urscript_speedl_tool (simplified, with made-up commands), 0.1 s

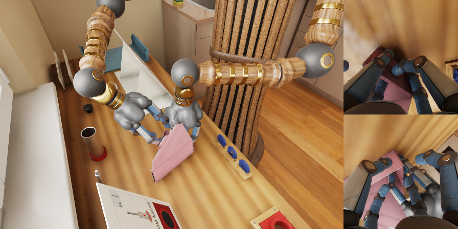R -67 547 506, 61 79 11, 77 -62 14, 46, tips 0 -39 187, 54 0 179, 0 27 188, -54 0 179. L 17 610 511, -3 100 -1, 57 3 82, 2, tips 0 -12 157, 27 -9 189, -1 -34 180, -32 -2 189. Base. Camera 646, -3 69 72, 100 4 0

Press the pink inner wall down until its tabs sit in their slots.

right: speedl(in_tool([0.000, 0.000, 0.000, 0.00, 0.00, 0.00]), a=5)
right: rq_move(187)
right: set_thumb([0.000, 0.000, 0.000])
right: set_index([0.000, 0.000, 0.000])
right: set_middle([0.000, 0.000, 0.000])
right: set_ring([0.000, 0.000, 0.000])
left: speedl(in_tool([0.000, 0.000, 0.000, 0.00, 0.00, 0.00]), a=5)
left: rq_move(253)
left: set_thumb([0.000, 0.015, 0.006])
left: set_index([0.000, 0.000, 0.000])
left: set_middle([0.004, 0.014, -0.006])
left: set_ring([0.000, 0.000, 0.000])
set_base([0.000, 0.000, 0.00])
